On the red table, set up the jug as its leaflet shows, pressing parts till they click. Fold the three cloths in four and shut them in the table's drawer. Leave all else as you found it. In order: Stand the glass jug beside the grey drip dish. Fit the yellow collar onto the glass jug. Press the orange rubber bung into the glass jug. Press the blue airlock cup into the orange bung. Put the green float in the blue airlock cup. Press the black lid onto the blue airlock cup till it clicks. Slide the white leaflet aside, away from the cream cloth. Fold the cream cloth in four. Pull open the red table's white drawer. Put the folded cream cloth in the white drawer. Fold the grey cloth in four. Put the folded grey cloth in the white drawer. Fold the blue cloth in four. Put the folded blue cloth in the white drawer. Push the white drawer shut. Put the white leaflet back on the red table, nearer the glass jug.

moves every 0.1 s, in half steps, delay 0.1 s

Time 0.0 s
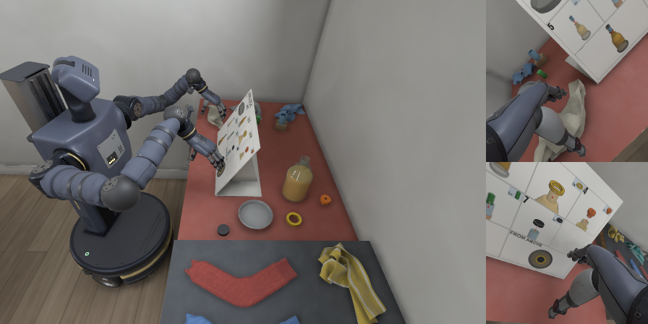C543 R478670429500600500598500480096t515488623i521606624m504606625r487607622l472604602e429636358 L474690541500600500402500520096t515512623i521394624m504394625r487393622l472396602e401697574

hold
E492490
E472465
E449435
E432414
E432413
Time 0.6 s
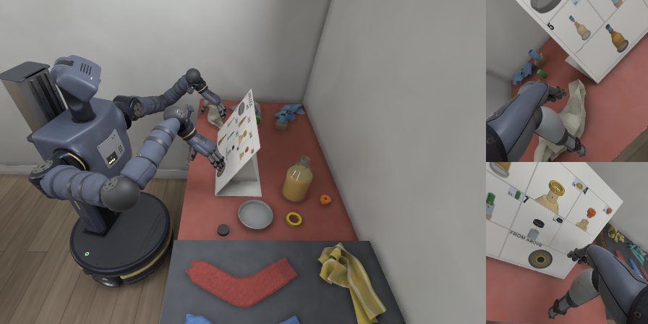C543 R478670429500600500598500480096t515488623i521606624m504606625r487607622l472604602e429636358 L474690541500600500402500519096t515512623i521394624m504394625r487393622l472396602e401697574

E448434
hold
hold
hold
hold
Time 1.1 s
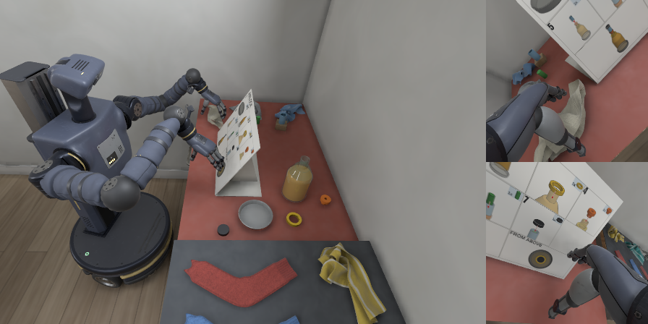C543 R478670429500600500598500480096t515488623i521606624m504606625r487607622l472604602e429636358 L474690541500600500402500519096t515512623i521394624m504394625r487393622l472396602e401697574

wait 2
R498500494
R488496467500498500500
R475492439500494500500
R468490422500492500500
R468492420500492500500
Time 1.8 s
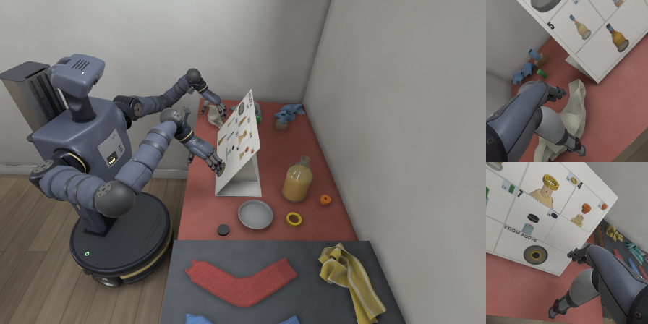C543 R476669423500600500598500482096t515488623i521606624m504606625r487607622l472604602e426637351 L474690542500600500402500519096t515512623i521394624m504394625r487393622l472396602e401697574

R470492422500492500500
R470492424500494502500
R470490422500494502500
R470492422500492500500
R470492422500492500500
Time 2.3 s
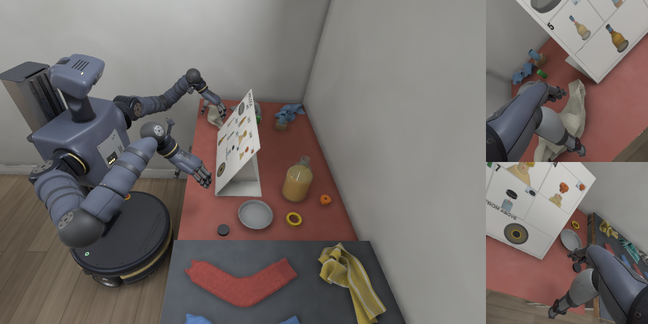C543 R467667402500600500599500489096t515488623i521606624m504606625r487607622l472604602e412640332 L474690542500600500402500520096t515512623i521394624m504394625r487393622l472396602e401697574

R468492424500494502500
R470490424500494500500
R470490422500492500500
R470490422500492500500
R470492422498494502500
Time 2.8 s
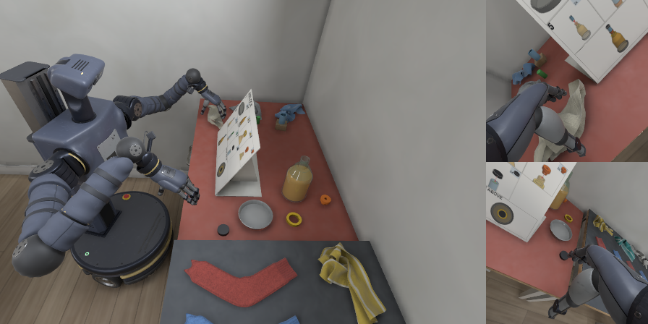C543 R459665381501600501600500496096t515488623i521606624m504606625r487607622l472604602e393646318 L474690542500600500402500520096t515512623i521394624m504394625r487393622l472396602e401697574

R470492424498494502500
R470492424500492500500
R470490422500492500500
R472492426500494500500
R482496455
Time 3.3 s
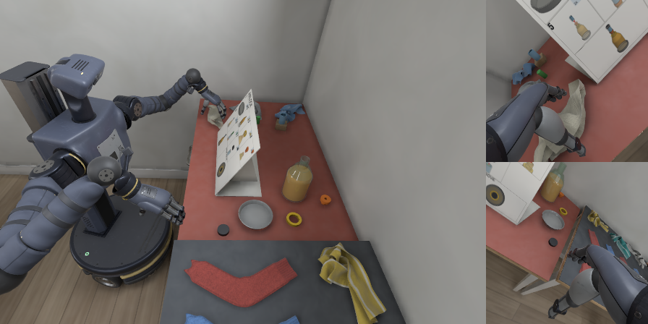C543 R451662360500600500600500503096t515488623i521606624m504606625r487607622l472604602e374652310 L474690541500600500402500520096t515512623i521394624m504394625r487393622l472396602e401697574

R493498486
hold
hold
hold
R500498500e496492500 L500496500
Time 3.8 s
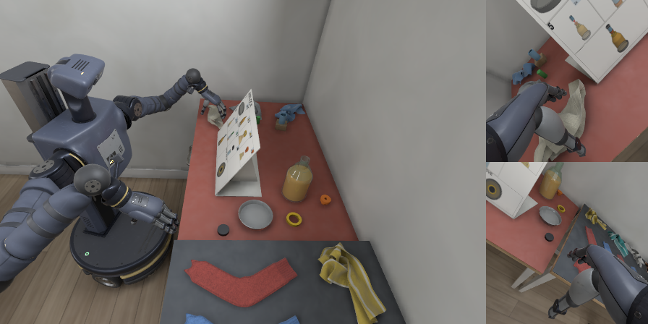C543 R448662354500600500600500505096t515488623i521606624m504606625r487607622l472604602e369654309 L474690542500600500402500519096t515512623i521394624m504394625r487393622l472396602e401697574

R500492500e496486500 L500490500
R500482500e500480500 L500484500e500484500
R500478500e500476500 L498478500e500478500
R500472500e500470500 L500472500e500472500
R500464500e500464500 L500464500e500464500
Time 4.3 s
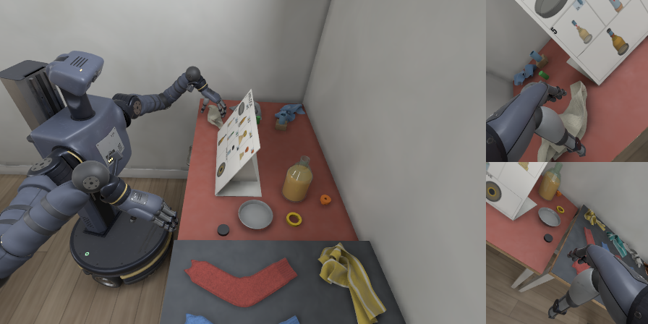C543 R448658354500600500600500504096t515488623i521606624m504606625r487607622l472604602e369650310 L474686541500600500402500520096t515512623i521394624m504394625r487393622l472396602e401693574

R500458500e502460500 L500458500e500460500
R500454500e502458500 L500454500e502456500
R500450500e504454500 L500450500e502450502
R500450500e504454500 L500448500e502450502
R500450500e502454500 L500450500e502450502
